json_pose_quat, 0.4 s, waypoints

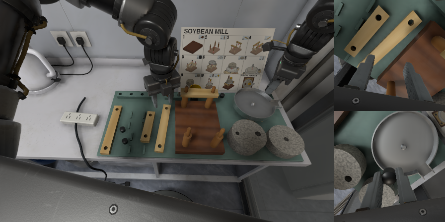R 589 -278 961, 0 1 -100, 94 -34 0, 22. L 466 104 931, -5 -1 -100, 58 -82 -2, 48. Base. Head 12 55. Camera 121 15 1379, 56 12 -82, 21 -98 0
{"right": {"position": [0.589, -0.278, 0.961], "rotation": [0.003, -0.818, -0.575, -0.002], "gripper": 0.022}, "left": {"position": [0.466, 0.104, 0.931], "rotation": [0.001, -0.953, -0.303, 0.025], "gripper": 0.048}, "base": [0.000, 0.000, 0.000], "head": [0.211, 0.960]}

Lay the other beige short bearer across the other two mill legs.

{"right": {"gripper": 0.000}, "left": {"position": [0.398, 0.160, 0.832], "rotation": [-0.003, -0.998, -0.051, 0.034]}}
